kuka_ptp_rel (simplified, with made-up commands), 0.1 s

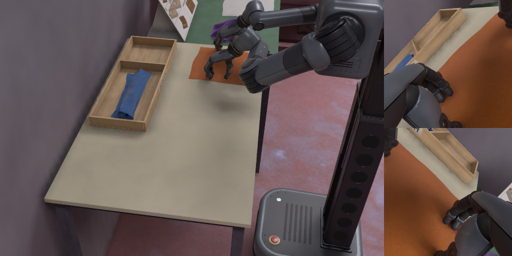R joints -18 47 -7 113 29 -48 16, 466 -397 17, 3 -5 -100, 100 8 2, 46, tips 16 15 123, 26 77 125, 6 78 124, -15 75 121. L joints 53 -2 -88 74 13 -79 93, 467 -201 17, 2 6 -100, -100 10 -2, 44, tips 17 -17 123, 26 -77 124, 6 -77 125, -15 -76 121. Torso joints 745. Base. Camera 227 1426 1120, 16 -75 -65, -98 -21 0

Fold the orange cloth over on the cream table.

R: PTP_REL {A1 0.27, A2 -0.04, A3 -0.12, A4 -0.18, A5 -0.02, A6 -0.07, A7 0.02}
R: GRIP(28.6)
R: SET_thumb({thumb_x 0.0, thumb_y -2.5, thumb_z -0.1})
R: SET_index({index_x -0.1, index_y -1.2, index_z 0.0})
R: SET_middle({middle_x 0.0, middle_y -2.0, middle_z 0.0})
L: PTP_REL {A1 -0.01, A2 0.08, A3 0.00, A4 -0.03, A5 -0.07, A6 0.18, A7 0.00}
L: GRIP(24.4)
L: SET_thumb({thumb_x 0.7, thumb_y -4.3, thumb_z -1.1})
L: SET_index({index_x -0.5, index_y 2.5, index_z -0.5})
L: SET_middle({middle_x 0.0, middle_y 1.6, middle_z -0.1})
L: SET_ring({ring_x 0.2, ring_y 1.0, ring_z 0.0})
